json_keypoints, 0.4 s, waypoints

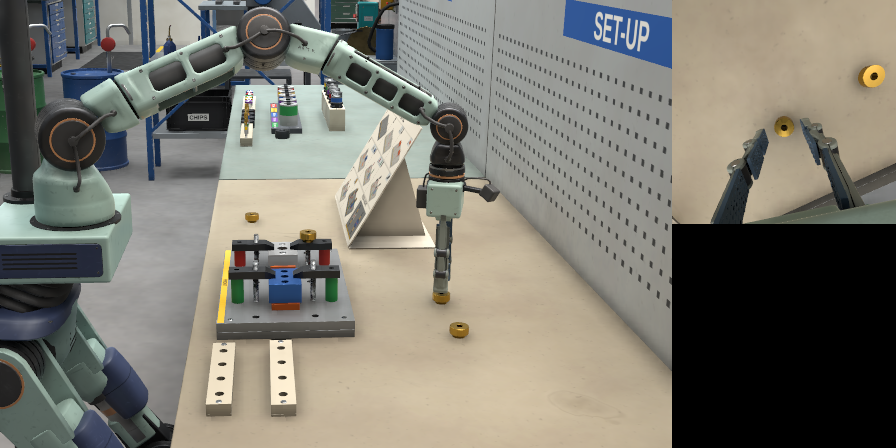R 672 31 54, 0 0 -100, -27 -96 0, 53. Base. Camera 347 -1526 630, 8 95 -29, 100 -8 1
{"arm": {"points": [671.4, 31.2, 173.8, 681.5, 66.3, 53.8, 662.0, -3.9, 53.7]}, "base": [0.0, 0.0, 0.000]}

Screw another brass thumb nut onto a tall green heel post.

{"arm": {"points": [672.2, 32.2, 148.6, 682.5, 67.2, 28.6, 662.9, -3.0, 28.6]}, "base": [0.2, 0.0, 0.000]}
